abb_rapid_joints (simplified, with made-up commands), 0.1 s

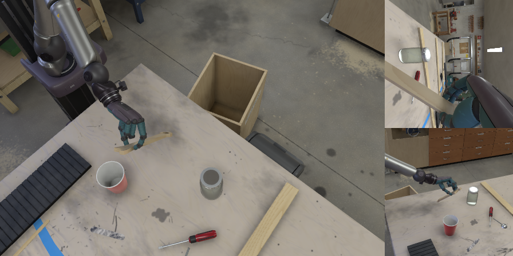R joints -41 22 -53 106 -31 -8 -4, 644 -81 1126, 47 -60 -65, 87 44 22, 22, tips 16 28 124, 24 64 125, 7 65 125, -10 43 56, -22 41 51. Torso joints 672. Camera 1125 -247 2033, -36 32 -88, 74 68 -6
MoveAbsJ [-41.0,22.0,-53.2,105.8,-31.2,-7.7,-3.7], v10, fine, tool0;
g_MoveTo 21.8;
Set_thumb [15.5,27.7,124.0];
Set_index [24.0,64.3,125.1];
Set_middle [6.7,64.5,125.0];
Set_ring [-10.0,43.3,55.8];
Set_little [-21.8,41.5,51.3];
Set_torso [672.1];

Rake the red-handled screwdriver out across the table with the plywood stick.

MoveAbsJ [-42.1,33.7,-60.8,99.2,-29.4,-18.3,-6.3], v500, fine, tool0;
g_MoveTo 6.8;
Set_thumb [18.4,56.4,114.0];
Set_index [21.2,49.8,120.2];
Set_middle [5.4,49.9,119.2];
Set_ring [-10.1,43.6,55.5];
Set_little [-21.2,40.6,52.1];
